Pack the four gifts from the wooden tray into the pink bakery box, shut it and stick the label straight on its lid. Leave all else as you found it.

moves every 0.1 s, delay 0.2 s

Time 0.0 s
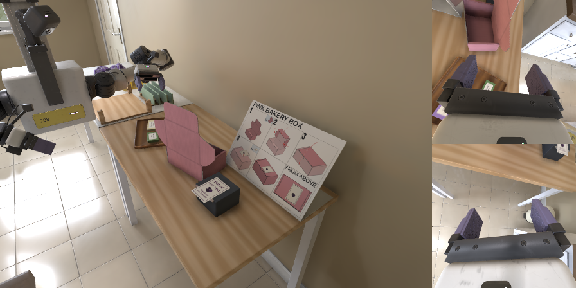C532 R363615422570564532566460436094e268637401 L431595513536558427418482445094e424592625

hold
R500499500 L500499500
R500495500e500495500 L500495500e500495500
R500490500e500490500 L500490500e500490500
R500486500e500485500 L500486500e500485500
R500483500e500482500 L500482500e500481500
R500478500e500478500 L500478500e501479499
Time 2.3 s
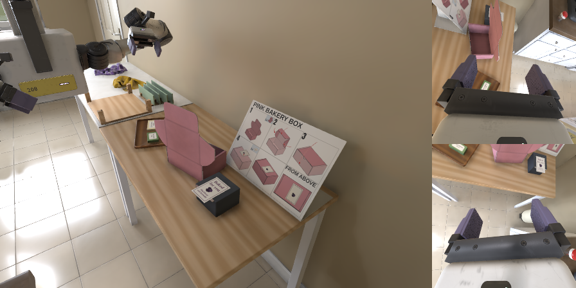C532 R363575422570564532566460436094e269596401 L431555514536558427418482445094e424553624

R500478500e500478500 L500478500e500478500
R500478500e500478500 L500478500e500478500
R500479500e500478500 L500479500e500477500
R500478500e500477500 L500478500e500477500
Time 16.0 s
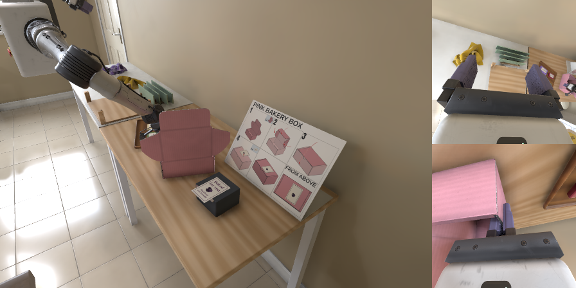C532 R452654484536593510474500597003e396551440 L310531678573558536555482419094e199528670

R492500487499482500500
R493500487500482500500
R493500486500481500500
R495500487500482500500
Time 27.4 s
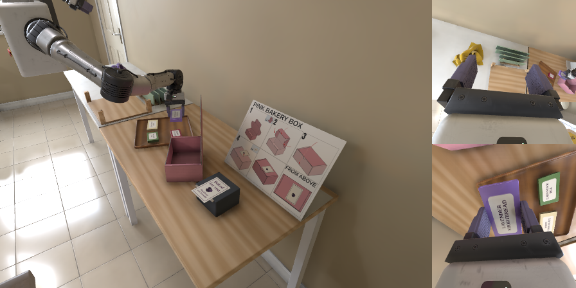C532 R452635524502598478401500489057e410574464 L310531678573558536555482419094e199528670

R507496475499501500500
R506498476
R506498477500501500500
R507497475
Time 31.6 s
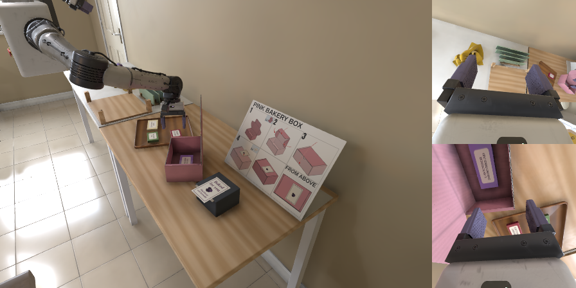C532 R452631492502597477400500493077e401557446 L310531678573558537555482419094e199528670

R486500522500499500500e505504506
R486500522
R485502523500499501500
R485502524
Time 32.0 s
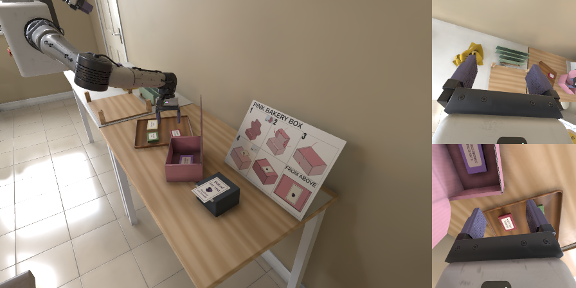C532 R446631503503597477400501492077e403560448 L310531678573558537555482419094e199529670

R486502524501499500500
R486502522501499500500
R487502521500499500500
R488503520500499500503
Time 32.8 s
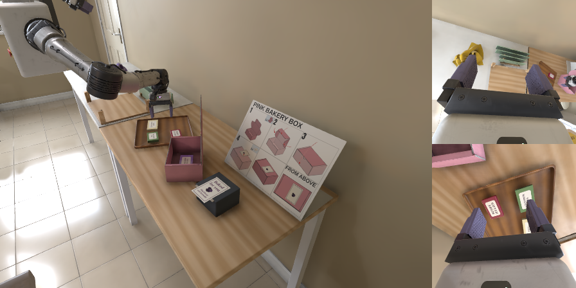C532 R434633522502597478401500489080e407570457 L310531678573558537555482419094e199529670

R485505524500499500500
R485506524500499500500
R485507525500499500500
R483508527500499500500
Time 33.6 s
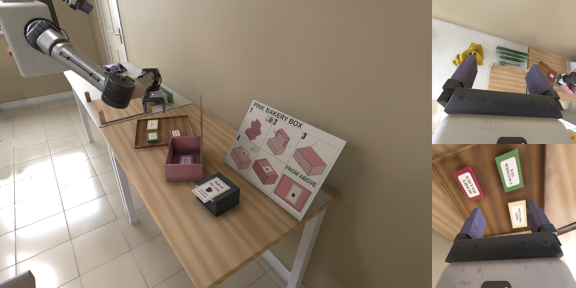C532 R420639544504597478401500485080e410587475 L310531678573558537555482419094e199529670

R485524523500499500500
R492518512
R498509504500499500500
R499503501
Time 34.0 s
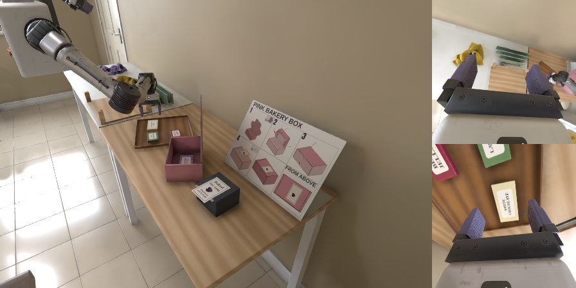C532 R412649557504597478401500484083e409596486 L310531678573558537555482419094e199529670

hold
hold
R501508500
R501517500
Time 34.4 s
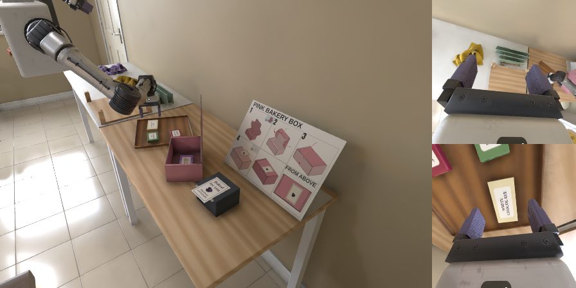C532 R412651557504597478401500483083e409597486 L310531678573558537555482419094e199529670

R500524501
R500527501
R500523501
R500516500
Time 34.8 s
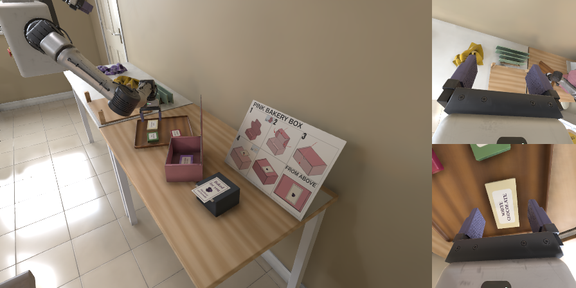C532 R412661558504597477401500483083e407600488 L310531678573558537555482419094e199529670

R500509500
hold
hold
R500499500501500500464
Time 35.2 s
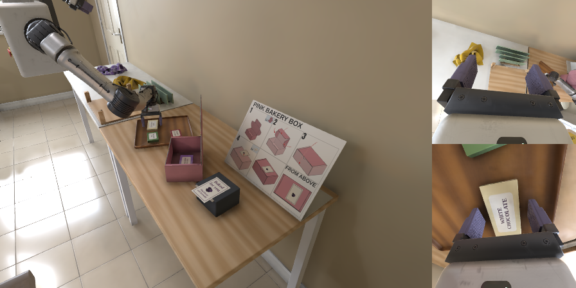C532 R412665558504597477401500483083e406601488 L310531678573558537555482419094e199529670

hold
R500500500500500500500
hold
hold
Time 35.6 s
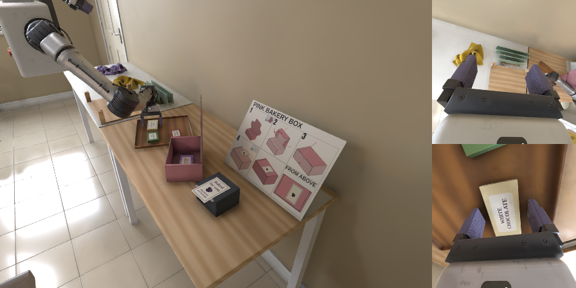C532 R412665558504597478401500483083e406601488 L310531678573558536555482419094e199529670

hold
hold
hold
hold
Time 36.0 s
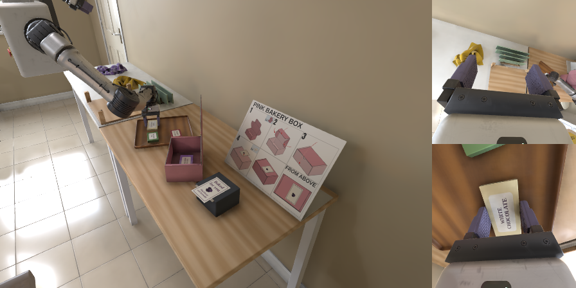C532 R412665558504597478401500483056e406601488 L310531678573558537555482419094e199529670

hold
R500498500
R500489500
R500479500
R501476500
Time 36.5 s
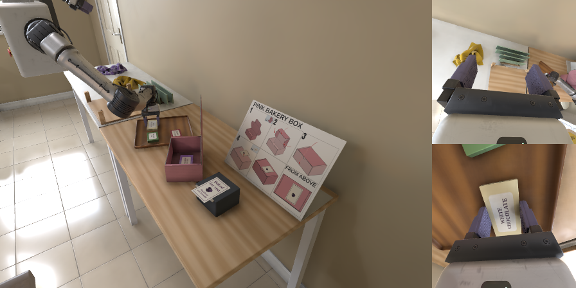C532 R412663558504597478401500483055e406601488 L310531678573558537555482419094e199529670

R500479500
R500488500
R500496500
hold
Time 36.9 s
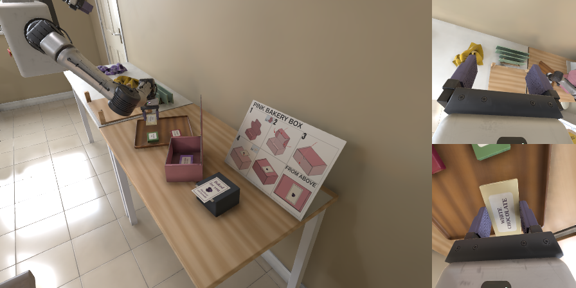C532 R412655558504597478402500483055e408598487 L310531678573558536555482419094e199529670

hold
R503491495
R507481489500501500500
R515474477
R521472467500502500500
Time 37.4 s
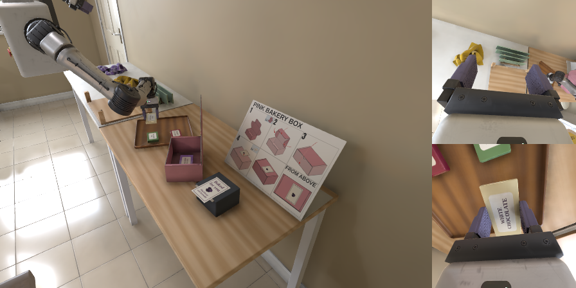C532 R413651556504597478401500483055e409596484 L310531678573558537555482419094e199529670

R524475461
R525480460500502501500
R521486465
R518489471499502500500
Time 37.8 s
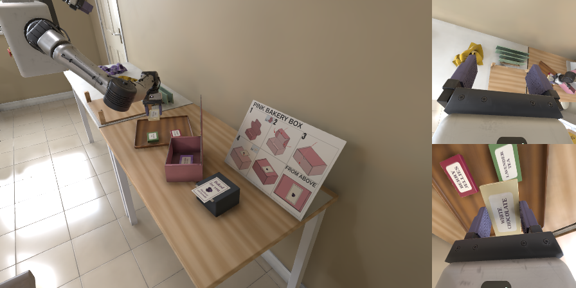C532 R423640540503598478401500486055e409584470 L310531678573558536555482419094e199529670

R515492476
R514493478
R514494477500501500500
R515494477
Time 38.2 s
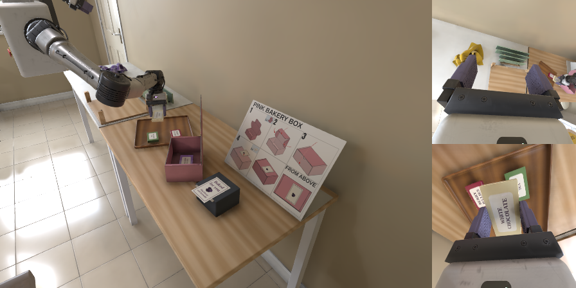C532 R430637529503597477401500487055e408577462 L310531678573558536555482419094e199529670

R515495477500501500500
R515495477
R514496477500501500500
R513496479
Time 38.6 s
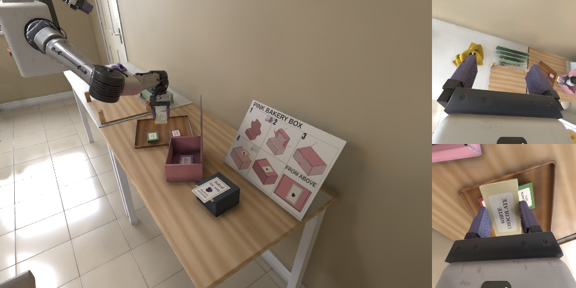C532 R436634519502597477401499489055e406570456 L310531678573558536555482419094e199529670

R512497480500501499500
R512497480
R513497478500501500500
R515497477
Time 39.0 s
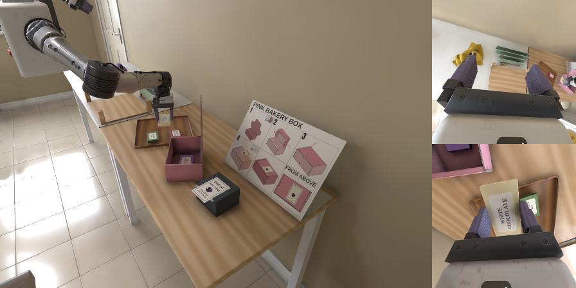C532 R441633510503597478401500490055e404565451 L310531678573558536555482419094e199529670

R515498477500501500500
R515498476
R515498476500501500500
R515498476500502500500
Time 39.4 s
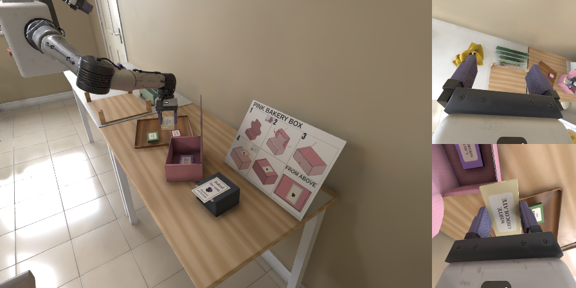C532 R448632499502597478400500491055e403560448 L310531678573558536555482419094e199529670

R517500473
R519502469500501500500
R523504463500501500500
R526507458500502499500
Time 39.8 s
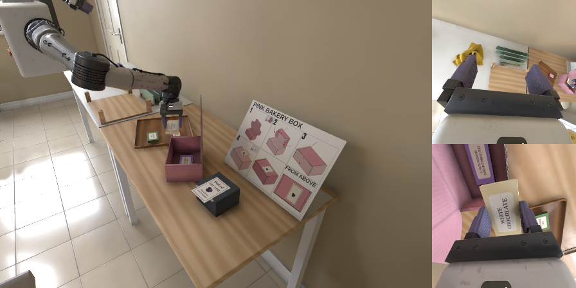C532 R455632489501597478400500493055e401557445 L310531678573558536555482419094e199529670

R526514458500502499500
R523524462500502500500
R516538475
R508547488499501499500e507526515
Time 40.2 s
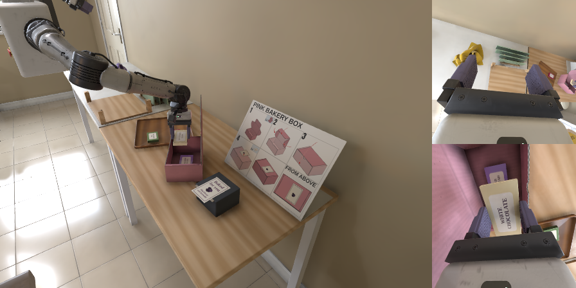C532 R466638472500598478400500496055e401558446 L310531678573558536555482419094e199529670

R502546497
R500537500
R499527501
R500517501500500500517
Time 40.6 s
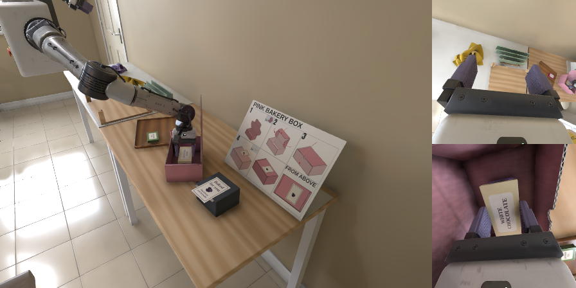C532 R468657468501597477400500497055e403569452 L310531678573558537555482419094e199528670

R500509501
R500503500
hold
hold
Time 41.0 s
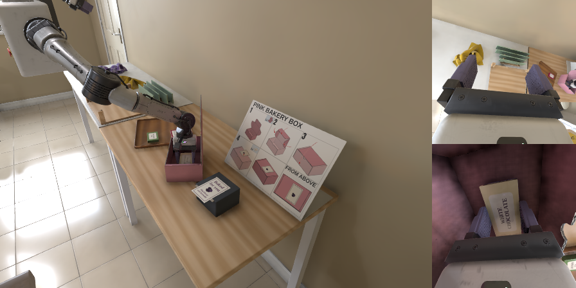C532 R468661468501597477400500497057e404572453 L310531678573558537555482419094e199528670

hold
hold
hold
R500489500
R500475500
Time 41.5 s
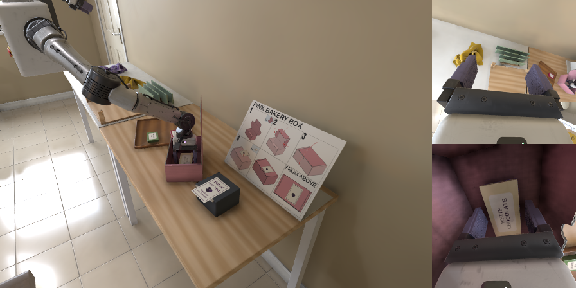C532 R468661468501597477400500497072e404572453 L310531678573558537555482419094e199528670

R501459499
R500450502500499500500
R497449513500498500500
R492455525501497501503
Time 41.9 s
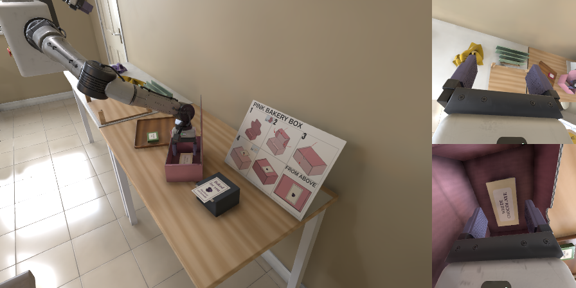C532 R468646469501597477400500496072e402562448 L310531678573558536555482419094e199528670

R488469539501496501500
R486482548500495500500
R484493553500495500500
R485498551500496500504
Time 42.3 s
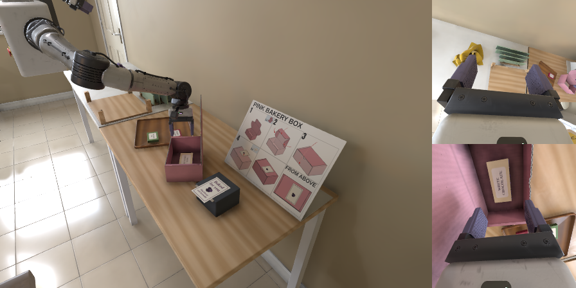C532 R463632483502597478400500491073e402557447 L310531678573558537555482419094e199528670

R487503544500497501500
R488505538500497501500
R488508536500497500500
R489510537500496500503
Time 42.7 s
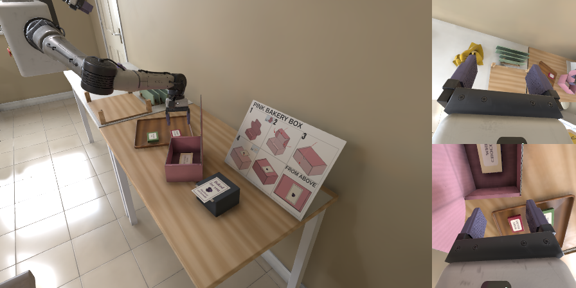C532 R457632502503597477401500486077e405564452 L310531678573558537555482419094e199528670

R487515543501496500500
R486521547501496500500e510525528
R486529543500495500500
R490533536500495500500
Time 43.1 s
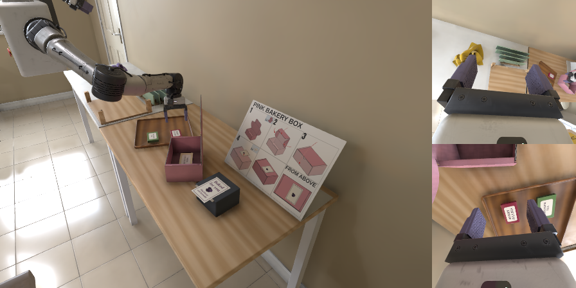C532 R452638520505598478402500480080e409574462 L310531678573558537555482419094e199528670

R493529523
R496520512500498500500
R498510504
hold
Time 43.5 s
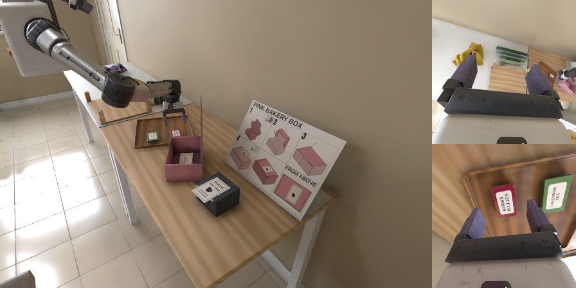C532 R448650531505597478403500475080e410583471 L310531678573558537555482419094e199528670

hold
R500500500
R500502500
R501509499
R501517499
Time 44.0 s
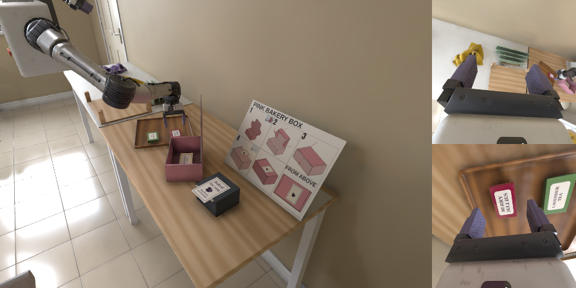C532 R448651531506597478403500475080e410584471 L310531678573558536555482419094e199528670

R500523499
R500526499
R500523499
R500517500
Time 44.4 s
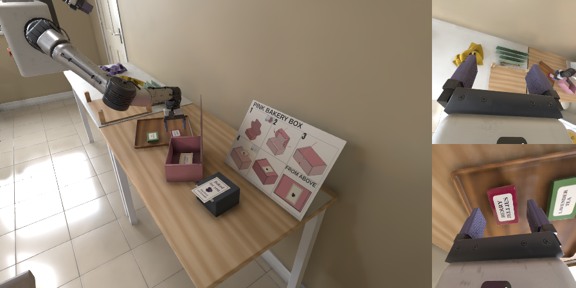C532 R449660531506597478403500474080e409587474 L310531678573558537555482419094e199528670

R500508500
R500503500
hold
R500500500500499500466
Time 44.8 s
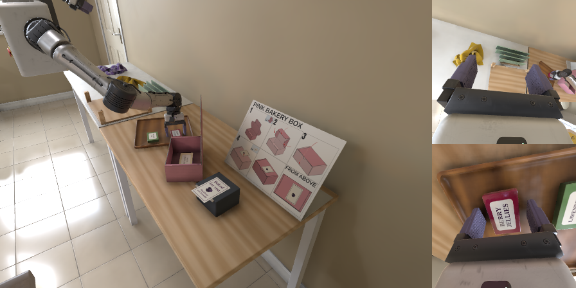C532 R449665531506597478403500474080e408589475 L310531678573558536555482419094e199528670

hold
R500500500500500500500
hold
hold
hold
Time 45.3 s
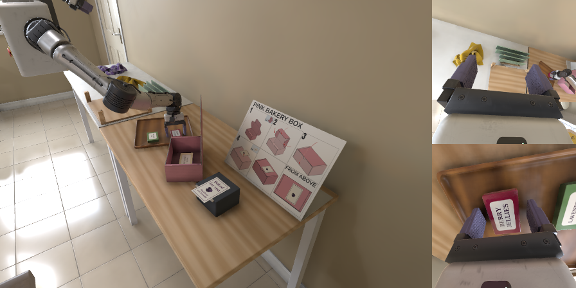C532 R449665531506597478403500474071e408589475 L310531678573558536555482419094e199528670

hold
hold
hold
hold
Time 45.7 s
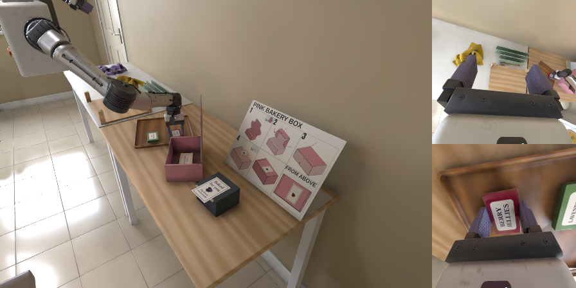C532 R449665531506597478403500474054e408589475 L310531678573558537555482419094e199528670

R500494500
R500483500
R501476500
R501476500
R500483500
hold
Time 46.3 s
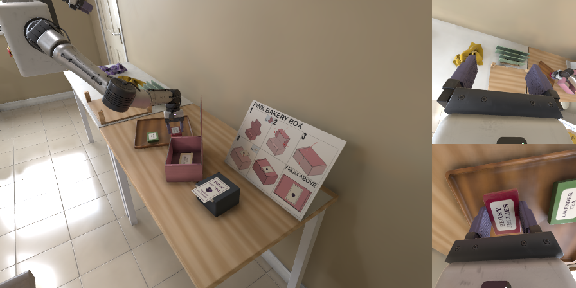C532 R449658531506597478403500474054e409586472 L310531678573558536555482419094e199528670

hold
R500500500
hold
R501494498
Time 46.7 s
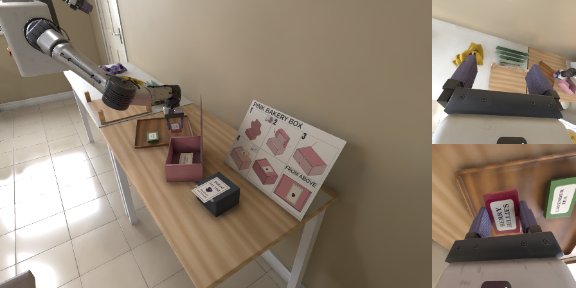C532 R449655531506597478403500474054e410585472 L310531678573558537555482419094e199528670

R502485494500501500500
R505475484500503500500
R508468473500504500500
R512467463500505500500
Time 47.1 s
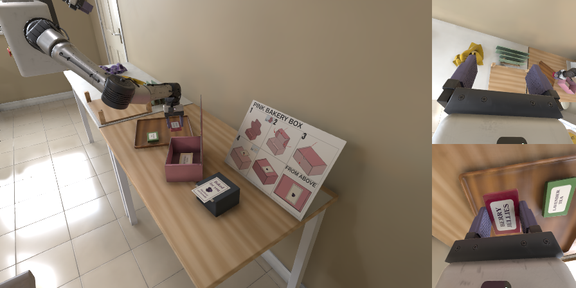C532 R449649528505597478403500476054e410582469 L310531678573558537555482419094e199528670

R514472456500505500500
R514478454500504500500
R513483456500504500500
R513487458500504500500
